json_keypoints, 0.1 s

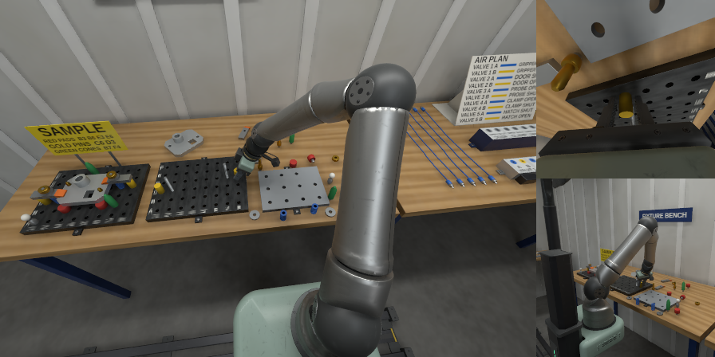R 548 191 42, 12 44 -89, -97 26 0, 33. Base. Camera 8 141 666, 62 -7 -78, -12 -99 0
{"arm": {"points": [534.0, 138.2, 148.6, 573.6, 184.2, 41.7, 522.7, 197.9, 41.8]}, "base": [0.0, 0.0, 0.000]}

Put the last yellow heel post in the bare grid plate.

{"arm": {"points": [534.3, 138.6, 148.6, 576.2, 183.5, 41.6, 520.5, 198.5, 41.6]}}
